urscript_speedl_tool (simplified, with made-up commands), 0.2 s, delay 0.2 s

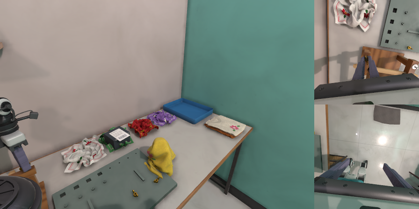R 356 194 27, 0 100 0, 66 0 -75, 128. L -522 458 425, 0 100 0, 86 0 -50, 14. Base. Head 49 24. Camera 610, 0 41 91, 100 0 0

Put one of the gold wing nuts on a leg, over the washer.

right: speedl(in_tool([0.000, 0.000, 0.000, 0.00, 0.00, 0.00]), a=5)
right: rq_move(0)
left: speedl(in_tool([0.000, 0.000, 0.001, 0.03, -0.02, 2.08]), a=5)
left: rq_move(255)
set_base([0.000, 0.000, 0.00])
set_head([0.00, 0.00])
